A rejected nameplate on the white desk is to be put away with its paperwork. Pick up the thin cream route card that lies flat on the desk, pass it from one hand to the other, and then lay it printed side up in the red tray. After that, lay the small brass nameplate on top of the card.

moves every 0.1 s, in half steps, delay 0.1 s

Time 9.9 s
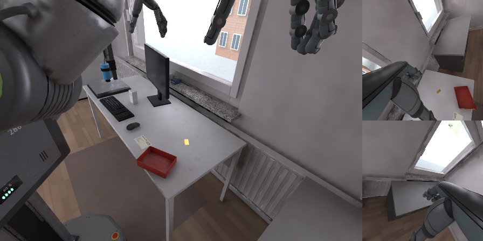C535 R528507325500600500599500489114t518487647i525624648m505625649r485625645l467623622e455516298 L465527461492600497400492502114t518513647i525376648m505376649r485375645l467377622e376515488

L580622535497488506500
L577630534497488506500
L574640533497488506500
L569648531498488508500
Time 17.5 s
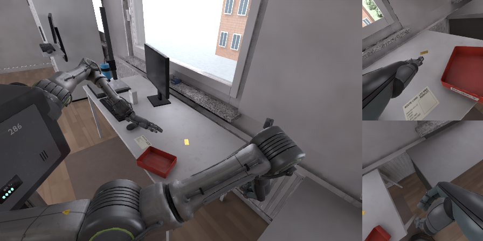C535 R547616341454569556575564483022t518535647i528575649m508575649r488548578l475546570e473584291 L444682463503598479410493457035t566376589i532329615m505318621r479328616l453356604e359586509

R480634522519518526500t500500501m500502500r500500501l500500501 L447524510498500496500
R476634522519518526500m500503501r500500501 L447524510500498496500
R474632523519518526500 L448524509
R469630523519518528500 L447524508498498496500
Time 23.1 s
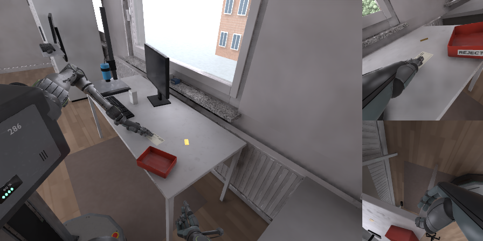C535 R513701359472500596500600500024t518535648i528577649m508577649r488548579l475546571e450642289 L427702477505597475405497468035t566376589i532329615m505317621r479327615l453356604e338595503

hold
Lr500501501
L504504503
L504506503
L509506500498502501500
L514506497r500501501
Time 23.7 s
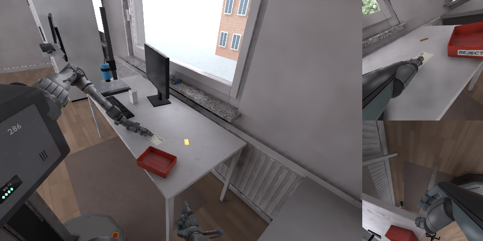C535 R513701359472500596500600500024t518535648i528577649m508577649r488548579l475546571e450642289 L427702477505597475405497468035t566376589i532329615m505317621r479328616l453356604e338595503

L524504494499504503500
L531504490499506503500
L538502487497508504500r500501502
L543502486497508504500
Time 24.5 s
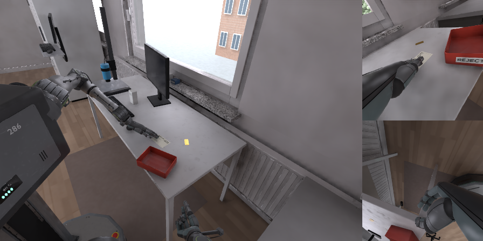C535 R513701359472500596500600500024t518535648i528577649m508577649r488548579l475546571e450642289 L437702473503596474403496474035t566376589i532329615m505317621r479327615l453355604e343603503

L550502480497510506500r500502502
L554502478497510506500m500502502r500502503
L558504476495512507500
L559502475495512507500r500502502
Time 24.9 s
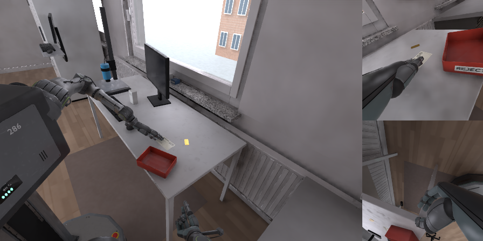C535 R513701359472500596500600500024t518535648i528577649m508577649r488548579l475546571e450643289 L447701469500596473402494480035t566376589i532329615m505317621r479326615l453355604e350612502

L563502473496514509500m500503502
L565504470496514509500r499501501
L569504468495516512500m500503503r500503503
L570504465495518512500m500500501r500504504
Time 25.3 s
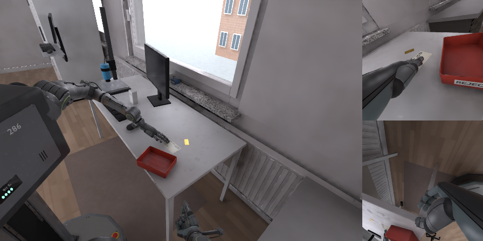C535 R513701359472500596500600500024t518535648i528577649m508577649r488548579l475546571e450643289 L457700464496596472401492487035t566376589i532329615m505318620r479326614l453355604e356620501

L569504463495518512500
L566506463494518514500m500502503r500504505
L564506459494518514500m500504505
L562508458495520516500r500505506
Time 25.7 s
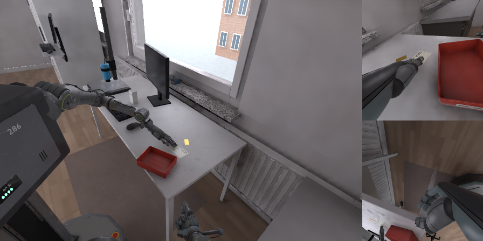C535 R513701359472500596500600500024t518535648i528577649m508577649r488548579l475546571e450643289 L469700458490595471401489497036t566376589i532329615m505316619r479326614l453355604e368631497

L560508455495520516500m500505505l500498497
L557508454494520519500m500505506r500506506
L555510450494520519500r501506507
L551510448495522521500
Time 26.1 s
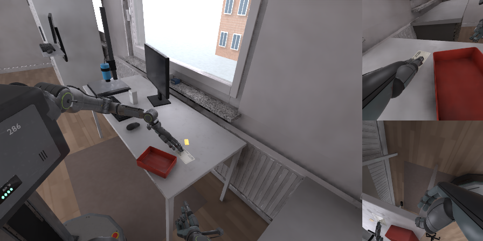C535 R513701359472500596500600500024t518535648i528577649m508577649r488548579l475546571e450643290 L480698449483594471401485509035t566376589i532329615m505317620r479327615l453356604e384644489

L548512445496522522500m500505506
L541512444496522522500r500506507
L531514452498520522500m500506506r500507507
L521514462498516522500
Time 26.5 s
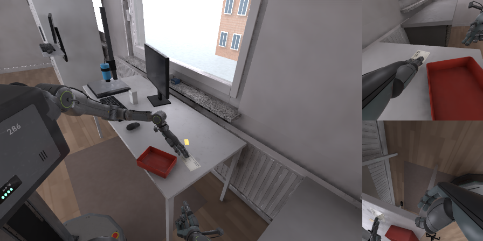C535 R513701359472500596500600500024t518535648i528577649m508577649r488548579l475546571e450643290 L489697439477593473404482520036t566376589i532329615m505316620r479326615l453356604e397652481

L511516478m500506506r500507507
Lm501505506
Lm501506507r501507507
Lm500505506r501507508
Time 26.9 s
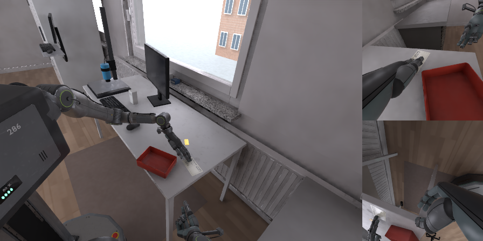C535 R513701359472500596500600500024t518535648i528577649m508577649r488548579l475546571e450643290 L491696435474593474405480524035t566376589i532329615m505318621r478328616l453356604e400653478

hold
L497520499
L499516494499508519500r501506506
L502510487498512522500m501504505r502505506
L505500470498518526500
L503492455499522528500m501504504
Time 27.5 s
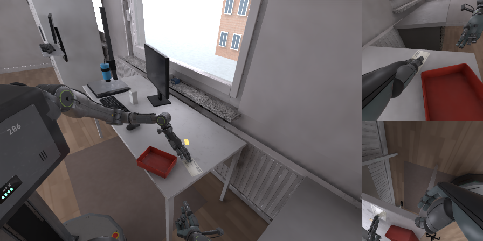C535 R513701359472500596500600500024t518535648i528577649m508577649r488548579l475546571e450643289 L491695434472592474406479526035t566376589i532329615m505318622r479328617l453356604e403654477

L499490439499526528500m501505505
L490492430500528525500
L481498426501528522500m500502502
L474500425501526520500m500501501
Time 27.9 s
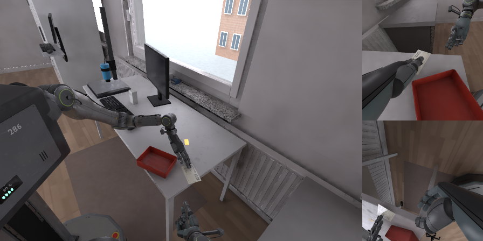C535 R513701359472500596500600500024t518535648i528577649m508577649r488548579l475546571e450643289 L491692425461589478412471538034t566376589i532329615m506320624r480330619l453356604e411657470

L469504428501524515500m500501500
L466506432500520513500m500501500
L469508446501516511500m499500500r500503503
L478508462501512511500m499502502
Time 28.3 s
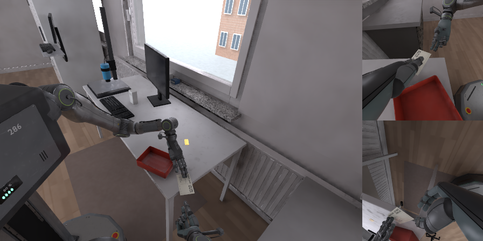C535 R513701360471500596500600500024t518535648i528577649m508577649r488548579l475546571e450643290 L486691412454587485420466549034t566376589i532329615m506320623r480330619l453356604e415663460

L487510480m499502502r500503502
L494510492m500501501
Lm500501502r500502501
Lm500501502r500502502
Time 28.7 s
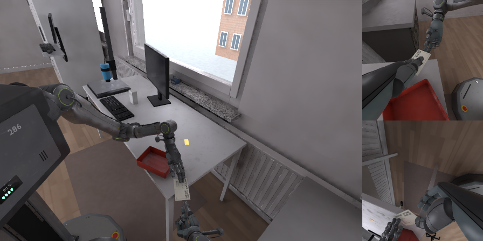C535 R513701359472500596500600500024t518535648i528577649m508577649r488548579l475546571e450643290 L483691407452587487422465553034t566376589i532329615m505319623r479329617l453356604e416666455

Lm500500501r500501502
Lm500499499
R501502506 Lr501502502
R500502513 Lm499499499r500502502
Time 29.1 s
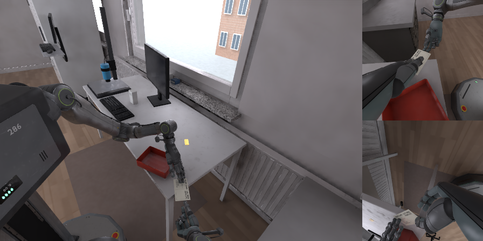C535 R513701360472500596500600500024t518535648i528577649m508577649r488548579l475546571e450643290 L482691407452587487423465553035t566376589i532329615m506318622r479328617l453356604e416666455

R496502527
R493502538t500503500i500499500
R489502544t500504500i500496500m500496500 L499510503m499499498r500501502
R489502544t500505499i500498500m500499500l500500499
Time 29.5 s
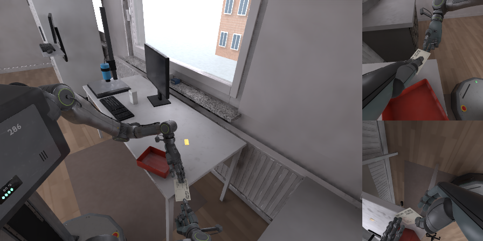C535 R512700363471500596500600500024t518535648i528577649m508577649r488548579l475546571e449643292 L482691407452587487423465553035t566376589i532329615m505317621r479328616l453356604e416666455

R492502536t500501500 Lm499500499
R496502527t499500500i500498500m500498500 Lm499501501
R500504516t500504499i500497499r500500499 Lr500502502
Rt500501500i500499500m500500501r500501500l501500500 Lm500502502
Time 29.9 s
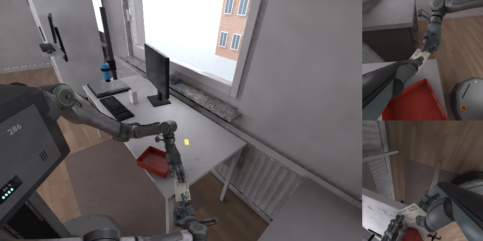C535 R510700370471500596500600500018t518538648i528574649m508575649r488548579l474546571e448644295 L482691407452587487423465553036t566376589i532329615m505317620r479328616l453356604e416666455

Rt500499500m500499500r500500501 Lr500502501
Rt500499500r500500501 Lm500502502r500501501
Rt500503500i500496500m500495500 Lm499502503
Rt500504500i500495500m500495500
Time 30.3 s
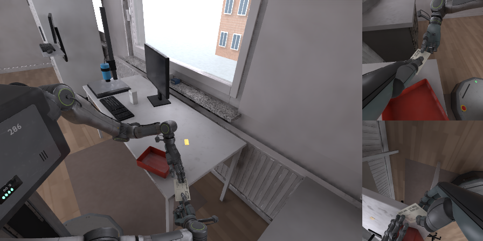C535 R510700371472500596500600500016t518539648i528573649m508573649r488548579l475547571e448644296 L482691407452587487423465553035t566376589i532329615m505318621r479328616l453356604e416666455

Rt500504500i500495500m500495500 L499510503501502506500
Rt500504500i500495500m500495500 Lm500501502
Rt500504500i500495500m500495500 Lr499502501
Rt500504500i500494500m500495500
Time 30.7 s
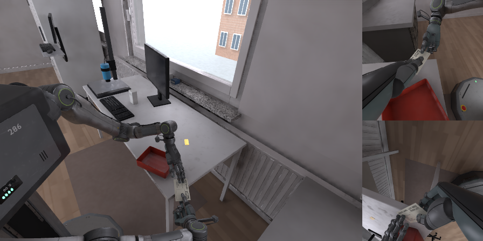C535 R510700371472500596500600500005t518544648i528567649m508567649r488548579l475547571e448644296 L482691407452587487423465553035t566376589i532329615m505317621r479327616l453356604e416666455

Rt500504500i500495500m500499500 Lm499500500
Rt500504500i500498499 Lm499501501r500503503
Rt500503498i499497498m500497498r500500499
Rt501508497i498495498m499494497r500500497l500500498 Lm499500500
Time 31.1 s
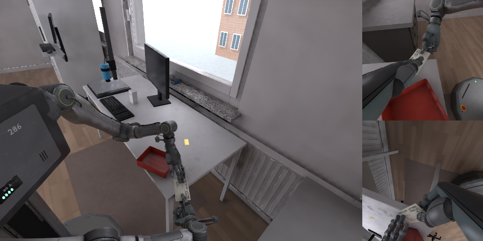C535 R510700370472500596500600500000t518548648i529563650m508564650r488548579l475547571e448644296 L482691406452587487423465554035t566376589i532329615m505317621r479328615l453356604e416666455

Rt501512495i498492497m499492496r500500496l501500497
Rm499493497r500500496 Lr500502503
Rr500500496l501501497 Lm500500499
Rl501500497 L501508502
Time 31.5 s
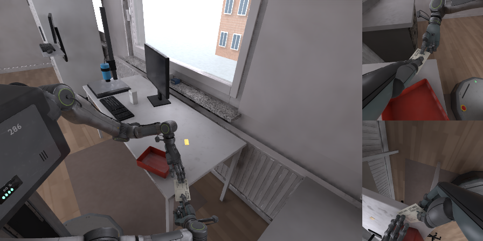C535 R510700371472500596500600500000t518548647i528562649m507562649r488548575l475547568e448644296 L482691407452587487423465554036t566376589i532329615m505316620r479328615l453356604e416666455

Rr500500497l500500497 L501502502501500506500m499502501
Rr500501497l500500497 L499494503500500504500m499503503r500502503
R503500501 L497476504496500502500m499503503
R501494502501500502500m500495498r499501497l500501498 L495456507495502498500m500501501
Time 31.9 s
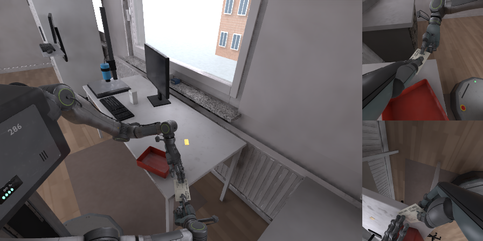C535 R510700371471500596500600500000t518548647i528562649m507562649r489548571l475547563e448644296 L482690406451586487423465554035t566376589i532329615m505318622r479329618l453356604e416665456

R501478502504500503500 L486436516492502493500m501499499r500499499
R501460502506498506500 L474426527488502490500r500498498
R501442502509496509500r500502498l500501499 L462420539488502490500
R501430502510496510500 L455420542486502491500
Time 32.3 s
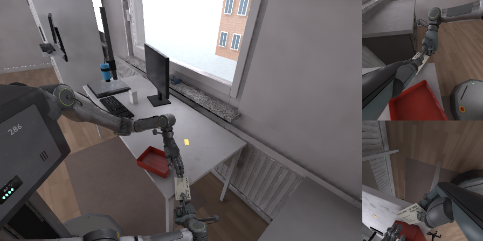C535 R510696371471498596499600501000t518548647i528562649m507562649r488549568l475548562e447645296 L480680409455588484423470556035t566376589i532329615m505318621r479328617l453356604e415660465

R501438502509498509500 L459434538489502492500
R502454499507498505500 L469452528490500494500
R503474501505498504500 L483474516
L493490508
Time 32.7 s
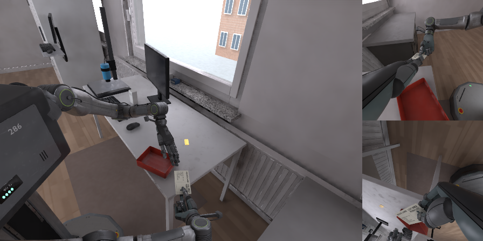C535 R510684371470492595493600507000t518548647i528562649m507562649r488550567l474549561e446646295 L472666415460589478422480559035t566376589i532329615m506318621r479327616l453356604e406643485

L500500504
hold
hold
hold
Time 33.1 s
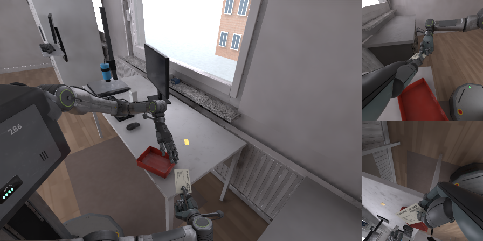C535 R510683371470491595492599507000t518548647i528562649m507562649r488550567l474549561e447645295 L472665416460589477422480559035t566376589i532329615m505318621r479327616l453356604e406642486

hold
Lt502501500i500501501l499499499
Lt518516509i499509510m500505505r500506505
Lt527548531i498519519m501521518r502540524l501516512
Lt507581549i497537528m502532522r506598514l510563520
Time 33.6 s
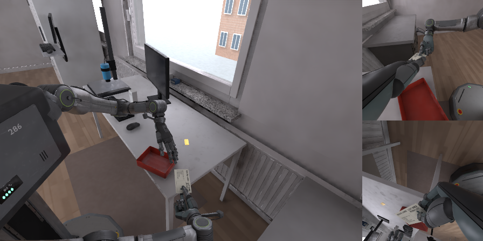C535 R510683371470491595492599507000t518548647i528562649m507562649r488550567l474549561e447645295 L471665416460589477422480559040t578386595i531335622m506322625r479333622l453356604e406642486

Lt459601550i497536522m502538518r508611464l520592488
Lt433586528m501536510r506572441l518572454
Lt447547508i499510504l517527452
Lt476525497
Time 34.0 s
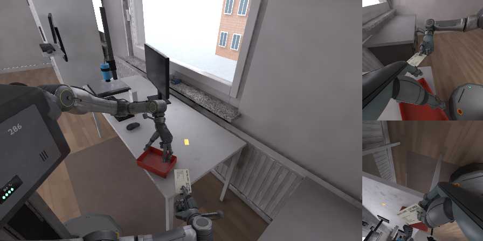C535 R510683371470491595492599507000t518548647i528562649m507562649r488550567l474549561e447645295 L471665416460589477422480559108t537498650i528374647m508370648r488452589l474453585e406642486

Lt492511498r501500493l501500493
Lt493506498
Lr500500497
R500502500501500502500 L503500501497500499500t496493501i500506501m500504500
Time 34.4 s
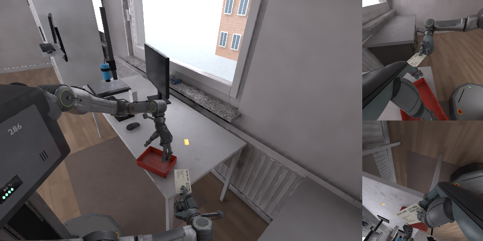C535 R510683371470491595492599507000t518548647i528562649m507562649r488550567l474549561e447645295 L471665416460589477422480559114t520513647i528376648m508375649r489452579l475454571e406642486

R498498501504500503500 L506498499495502496500t499490501i500509501m500507500
R495494498507498505500 L508492498492502493500t500488500i500511500m500510500
R492486498512496510500 L513486495486502487500t500489500i500510500m500510500
R489482497515496515500 L516480492483502484500t500490500i500510500m500510500
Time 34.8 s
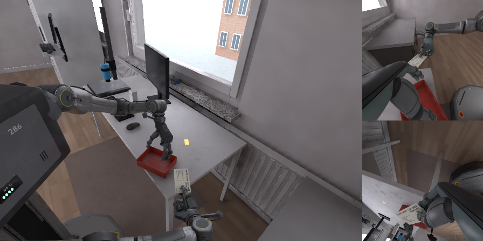C535 R509682370469487594490599510000t518548647i528562649m507562649r488550567l474549561e447646294 L472664415463589475422484560096t518500648i528388649m507384649r488452579l475454571e405641487

R485478497518496517500 L519476490481502481500t500490500i500510500m500510500
R482478496519494519500 L519476490478504480500t500489500i500510500m500511500
R482478496519494519500 L521476489477504478500t500489500i501510500m500511500
R482476496518494517500 L521476489477504478500t500490500i501510500m500511500
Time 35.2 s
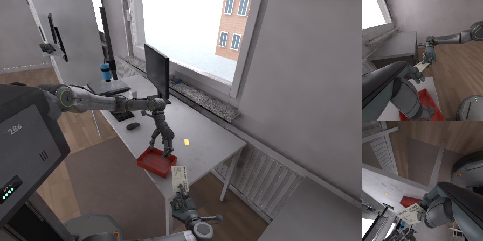C535 R506677369469474591479596521000t518548647i528562649m507562649r488550567l474549561e447645293 L476659412473590465422501563070t518487648i528401649m507398649r488452579l475454571e403637490

R482478496518494517500 L521476489476502481500t500490500i500511500m500510500
R482478496520494516500 L520476491476502481500t500491500i500511500m500510500
R482476496521494518500 L522476490478502480500t500491500i500511500m500510500
R482476496519494519500 L521476489477502478500t500491500i500510500m500511500
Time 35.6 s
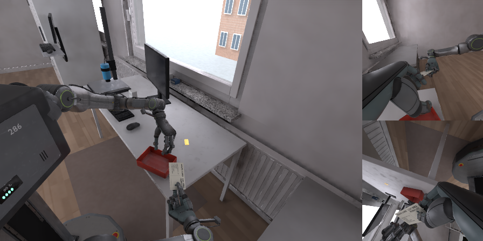C535 R502671368469460586468590531000t518548647i528562649m507562649r488550567l474549561e448645292 L480654409483586453425520563043t518475648i528415649m507412649r488452579l475454571e400635492

R482478496518494517500 L521476489477504478500t500491500i500506500m500511500
R482478496518494517500 L521478489477504478500t500497500i500504500m500505500
R483478498518494517500 L521478489478504480500t500497500m500503500
R486480499517496516500 L521478489478502480500t500497499i499503499r500500499l500500499
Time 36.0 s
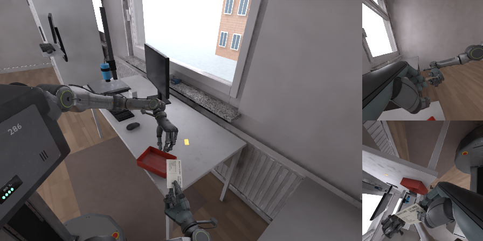C535 R498665367472445579456580540000t518548647i528562649m507562649r488550567l474549561e447646292 L484648406495580440431541560025t518466648i528424649m507423649r488452579l475454571e398636492

R488486499513496511500 L521476489478502480500t499500500i500501500
R493492499508498507500 L521478489476504481500t500499500
L523478488476504481500t500495499i500502499m500502499r500499499l500500499
L523480488477504478500t500499500i500500499m500501500r500499500l500500501
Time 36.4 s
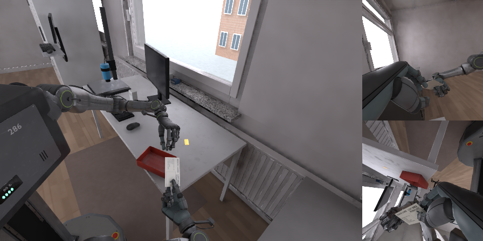C535 R496663366474439575451575544000t518548647i528562649m507562649r488550567l474549561e446648292 L488643403503571429439557555021t518464648i528426649m507424649r488452578l475454570e399640490

L521484484478504480500i500499500r500500501l500500501
L516494480481504481500
L514506475483502484500
L509516475486502487500
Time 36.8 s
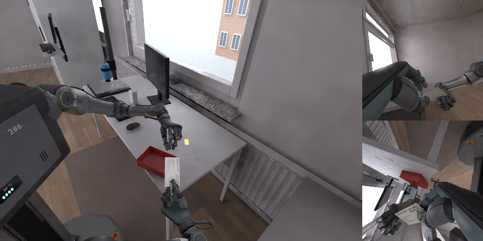C535 R496663366474439575451575545000t518548647i528562649m507562649r488550567l474549561e446648292 L491640399509561421448570548021t518464648i528425649m507425649r488452579l474454571e400647484

Ri498494498m500494497r500501499l500501499 L507518478488502490500
L504514486
hold
hold
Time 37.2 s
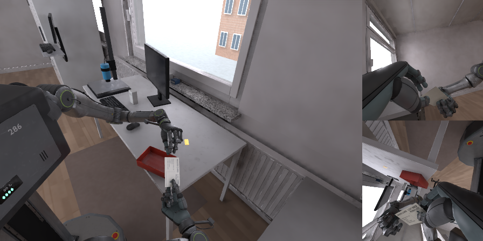C535 R496663366474439575451575545000t518548647i528562649m508562649r488551566l474550560e446648292 L492642396511556418451575545021t518464648i528425649m507425649r488452579l474454571e400652479

hold
L505504497501500502500t500499500m500501500
L510506490504502503500
L516510478506504503500t501494499i499502500m500502499r500500498l501499498
L517514468507504505500t500499500i500502500m500501500r500500499l501500500
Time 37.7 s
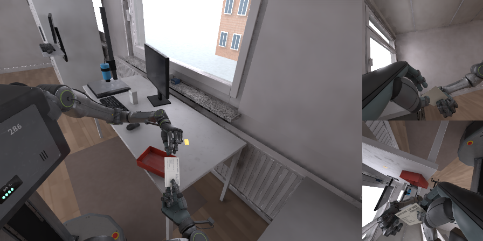C535 R496663366474439575451575545000t518548647i528562649m508562649r488551566l474550560e446648292 L493643394510557419451574546020t518463648i528425649m507426649r488452579l474454571e402654477

L513520466506504506500t500497500m500502500l501500500
L509524466t499502501m500500501r500500501l500500501
L507522474
L504516482t500502500
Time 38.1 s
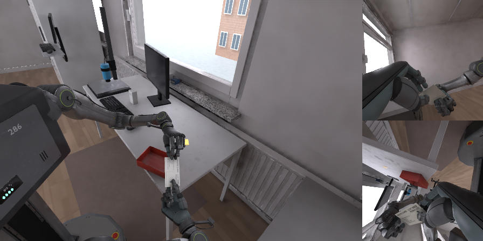C535 R496663366474439575451575545000t518548647i528562649m508562649r488551566l474550560e446648292 L495646388506560420450571550017t518461648i528426649m507427649r488452579l475454571e406659470

L504510491
hold
hold
Lt500498500i500501500m500502500
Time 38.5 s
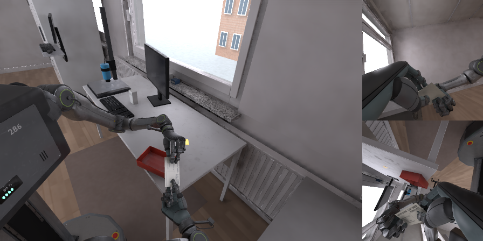C535 R496663366474439575451575545000t518548647i528562649m508562649r488551566l474550560e446648292 L495648386506560420450571550018t518462648i528426649m507427649r488452579l475453571e406660468

Lt500495500i500504500m500505500
Li500504500m500506500
Lt500496500i500504500m500506500
Lt500496500i500504500m500506499
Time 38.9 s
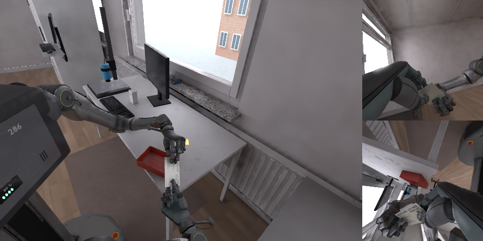C535 R496663366474439575451575545000t518548647i528562649m508562649r488551566l474550560e446648292 L495648386506560420450571550009t518458648i528430649m507432649r488452579l475453571e406660468

Lt500496500i500505500m500506499
Lt500496500i500505500
Lt500496500i500505500m500503500
Lt500499500i499500500m500501500
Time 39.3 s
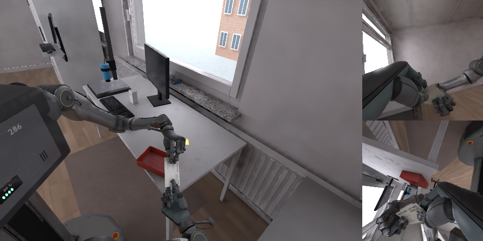C535 R496663366474439575451575545000t518548647i528562649m508562649r488551566l474550560e446648292 L495648386506560420450571550000t518454648i528436649m507438649r488452579l475453571e406660468

Lt500495498i499501499m500503499r500500499l500500499
Lt501490496i499503498m500505497r500500496l501500497
Lt501488495i499505498m499506496
Lt501489496r500500496l501499497
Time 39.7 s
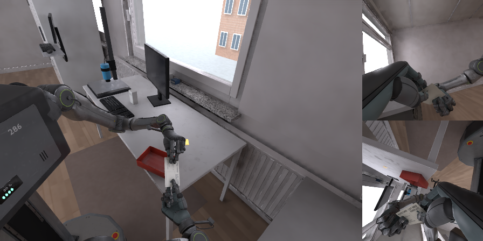C535 R496663366474439575451575545000t518548647i528562649m508562649r488551566l474550560e446648292 L495648386506560420450571550000t518452647i528437648m508438649r488452576l475453569e406660468

Lt501489496i499505498m499507497r500500497l501499497
Lr500500497l501499497
Lr500500497l500500497
Lr500499497l500500497
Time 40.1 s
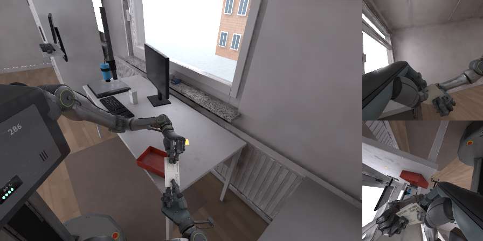C535 R496663366474439575451575545000t518548647i528562649m508562649r488551566l474550560e446648292 L495648386506560420450571550000t518452647i528438648m507438649r489452572l475452565e406660468

Lr500499497
Rt501509497i499496498m499496498 Lr500499497l500499498
Rt500503499i500498499m500499499
Rt500499500i500501500m500501500 Lr499499498l500499498
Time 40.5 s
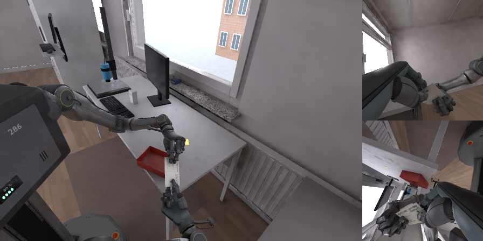C535 R496663366474439575451575545000t518548647i528563649m508562649r488551566l474550560e446648292 L495648386506560420450571550000t518452647i528438648m507439649r489451569l475452562e406660468

hold
Rt500499500m500501500
Ri500501500m500501500 Lr500498499l500499500
Rt500497500i500503500m500503500
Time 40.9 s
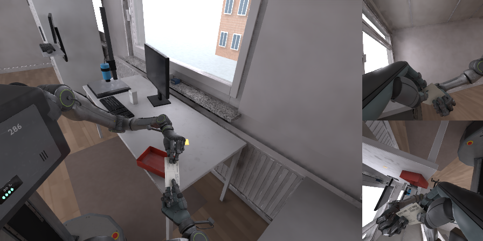C535 R496663366474439575451575545000t518546648i528564650m508564649r488551566l474550560e446648292 L495648386506560420450571550000t518452647i528438648m507439649r488451567l474451561e406660468

Rt500493500i500508500m500508500r500498503l501498502
Rt500493500i500508500m500508500r500499505l500499504
Ri500505500r500497506l501498507
Rr500499507
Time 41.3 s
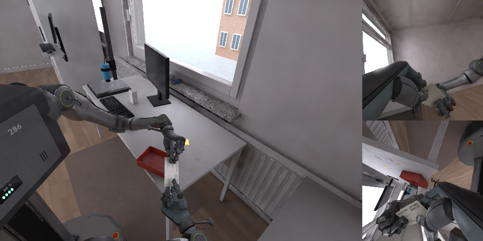C535 R496663366474439575451575545014t518540648i528572649m508571649r488549570l474548563e446648292 L495648386506560420450571550000t518452647i528437648m507439649r488449567l474450561e406660468

Rl500500503
Rt500498501i500501500m499502500r500501504l500500502 L502502504
R504506498t500495501i500505500m499505500r500500503l500500502 L501500506
R506512490t500494500i500507500m500507500 L498498510
